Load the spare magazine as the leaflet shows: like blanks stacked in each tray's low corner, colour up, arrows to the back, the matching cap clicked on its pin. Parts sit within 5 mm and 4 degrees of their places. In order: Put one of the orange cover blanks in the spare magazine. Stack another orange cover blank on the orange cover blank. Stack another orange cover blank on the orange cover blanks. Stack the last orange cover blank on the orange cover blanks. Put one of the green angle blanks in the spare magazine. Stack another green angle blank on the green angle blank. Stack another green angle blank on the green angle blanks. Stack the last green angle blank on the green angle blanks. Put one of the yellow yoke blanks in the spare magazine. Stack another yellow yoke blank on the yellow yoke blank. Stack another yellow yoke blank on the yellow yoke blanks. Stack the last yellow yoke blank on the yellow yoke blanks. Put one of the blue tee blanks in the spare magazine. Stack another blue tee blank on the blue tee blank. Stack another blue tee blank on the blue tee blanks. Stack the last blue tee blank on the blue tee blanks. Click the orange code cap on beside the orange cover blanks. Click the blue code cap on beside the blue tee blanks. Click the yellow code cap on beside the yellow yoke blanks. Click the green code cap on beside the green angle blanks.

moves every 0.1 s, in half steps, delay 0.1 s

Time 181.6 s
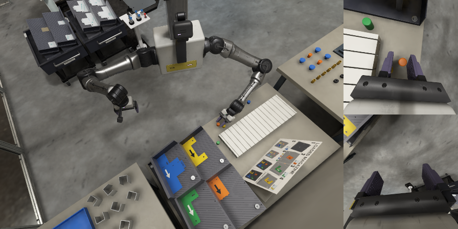C563 R416735375500600500401500485094e356718422 L558832393441571460444500583035e632774474

L498500500499504492500
L496498502499510484500e501490486
L494496505498514478500
L495494506500518472500
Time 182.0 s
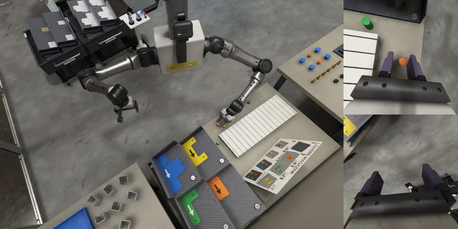C563 R416735375500600500401500485094e356717422 L558832394445575463448504585035e632772471

L493494509499520468500
L491492509499520466500
L493494509497520466500
L493492509497520466500
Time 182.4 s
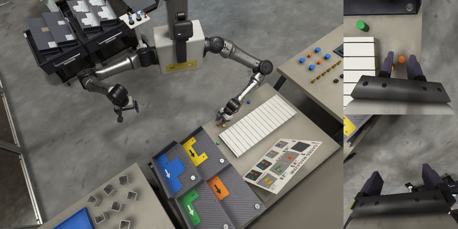C563 R416735375500600500401500485094e356718422 L557831395456584468460514591035e631772468

L495494508499520466500
L493492509499520466500
L493492509497520466500
L493492507497520466500
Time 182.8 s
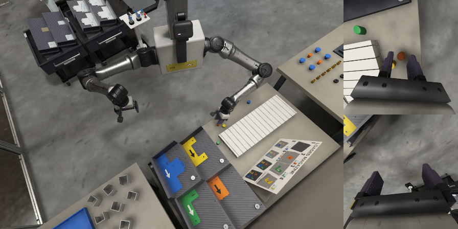C563 R416735375500600500401500485094e356718422 L555830397473592472478523595035e629773462

L495492506499520466500
L495492506499520466500
L495490506497522468500
L493490509497522468500
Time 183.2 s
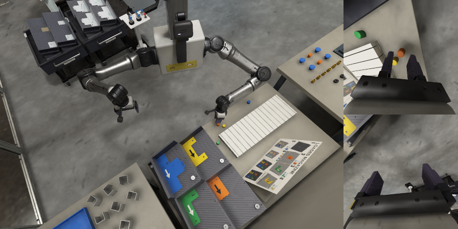C563 R416735375500600500401500485094e356718422 L554828399494596473501527596035e625774454

L493490509499520466500
L493490507499520466500
L492490505499520466500
L495490506497520466500
